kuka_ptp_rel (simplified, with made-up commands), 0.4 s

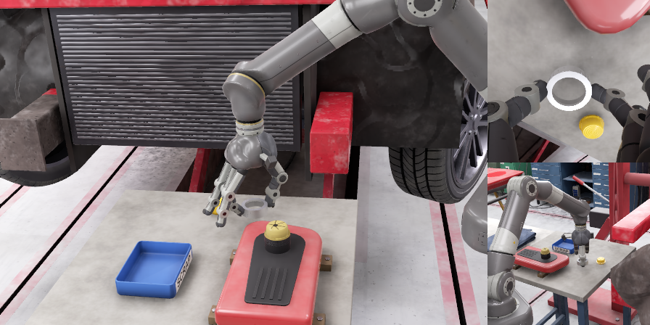R joints -34 35 -15 92 -7 65 -60, 601 231 58, -1 0 -100, 53 85 -1, 52, tips 0 -38 175, 30 95 176, 0 37 178, -30 102 174. Torso joints 698. Camera -127 1284 761, 53 -74 -43, -83 -56 -5

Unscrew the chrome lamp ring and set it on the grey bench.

PTP_REL {A1 0.48, A2 2.30, A3 0.47, A4 0.94, A5 1.96, A6 -4.00, A7 1.85}
GRIP(37.1)
